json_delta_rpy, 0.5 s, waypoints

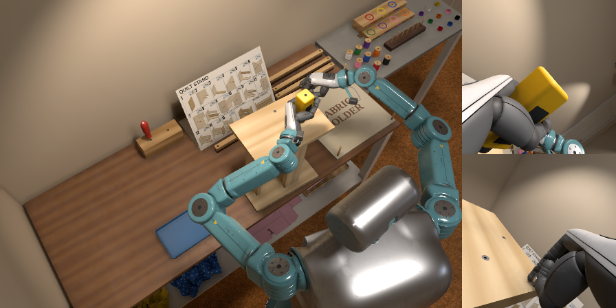R 621 -103 1206, 15 48 -87, 55 69 48, 0, tips 21 44 80, 18 43 122, 6 44 75. L 481 -55 1372, 22 -97 6, -98 -22 -1, 0, tips 19 -39 119, 21 -52 122, 5 -41 119. Base. Camera -189 435 2397, 49 -15 -86, -33 -94 -2

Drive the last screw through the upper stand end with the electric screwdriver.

{"right": {"position": {"x": 2.1, "y": 0.5, "z": -21.3}, "rotation": {"roll": -1.1, "pitch": 1.3, "yaw": 0.5}, "thumb": {"thumb_x": 0.4, "thumb_y": 0.0, "thumb_z": 0.9}, "index": {"index_x": 2.8, "index_y": -8.8, "index_z": -4.3}, "middle": {"middle_x": 0.4, "middle_y": 0.0, "middle_z": 0.3}}, "left": {"position": {"x": 5.7, "y": -2.0, "z": -18.0}, "rotation": {"roll": -1.2, "pitch": 0.9, "yaw": -1.2}, "thumb": {"thumb_x": 0.7, "thumb_y": -23.8, "thumb_z": -11.7}, "index": {"index_x": -1.3, "index_y": 21.5, "index_z": -10.4}, "middle": {"middle_x": -0.2, "middle_y": 3.2, "middle_z": -1.5}}, "base": {"forward": 0.6, "left": -0.4, "turn_left": 0.0}}
